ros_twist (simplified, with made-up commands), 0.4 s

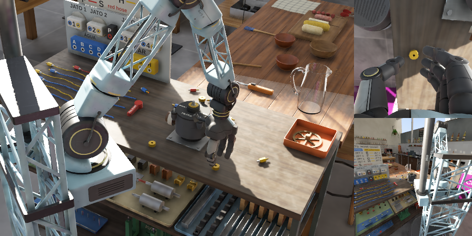R 550 -2 884, 0 0 -100, 85 53 0, 40, tips 0 -33 176, 30 30 178, 0 31 178, -30 30 178. Base. Camera -321 -1158 2010, 43 71 -56, 87 -50 4

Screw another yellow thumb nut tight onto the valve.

twist: {linear: {x: 0.001, y: -0.001, z: -0.082}, angular: {x: 0.00, y: 0.00, z: 0.00}}
gripper: {position: 0.025}
thumb: {thumb_x: 0.000, thumb_y: 0.024, thumb_z: 0.000}
index: {index_x: 0.000, index_y: -0.022, index_z: -0.001}
middle: {middle_x: 0.000, middle_y: -0.022, middle_z: -0.001}
ring: {ring_x: 0.000, ring_y: -0.025, ring_z: -0.001}
cmd_vel: {linear: {x: 0.000, y: 0.000}, angular: {z: 0.000}}
